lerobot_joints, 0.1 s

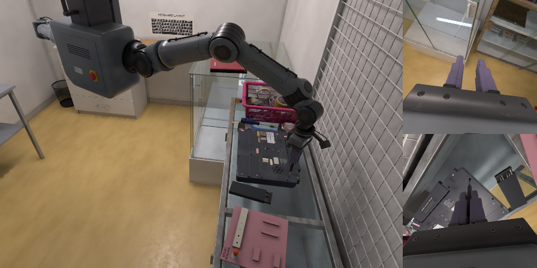R joints -1 116 -67 66 -29 48 1, 137 -847 1106, 0 0 -100, -98 22 0, 9. L joints 60 83 -64 123 -43 9 -105, 477 259 1164, 43 -61 -67, -82 -57 0, 26. Torso joints 545. Base. Camera -663 -917 1758, 68 42 -60, 53 -84 2
{"right_j1.pos": -1.4, "right_j2.pos": 116.2, "right_j3.pos": -66.9, "right_j4.pos": 66.4, "right_j5.pos": -29.2, "right_j6.pos": 47.8, "right_j7.pos": 0.9, "right_grip.pos": 9, "left_j1.pos": 60.2, "left_j2.pos": 82.8, "left_j3.pos": -63.7, "left_j4.pos": 122.6, "left_j5.pos": -42.8, "left_j6.pos": 8.7, "left_j7.pos": -104.5, "left_grip.pos": 28, "t1.pos": 544.5, "forward.pos": 0.0, "left.pos": 0.0, "turn_left.pos": 0.0}

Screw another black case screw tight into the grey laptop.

{"right_j1.pos": -1.4, "right_j2.pos": 116.2, "right_j3.pos": -66.9, "right_j4.pos": 66.3, "right_j5.pos": -29.2, "right_j6.pos": 47.8, "right_j7.pos": 0.9, "right_grip.pos": 0, "left_j1.pos": 60.2, "left_j2.pos": 82.8, "left_j3.pos": -63.7, "left_j4.pos": 122.6, "left_j5.pos": -42.8, "left_j6.pos": 8.6, "left_j7.pos": -104.5, "left_grip.pos": 28, "t1.pos": 544.5, "forward.pos": -0.1, "left.pos": 0.0, "turn_left.pos": 0.0}
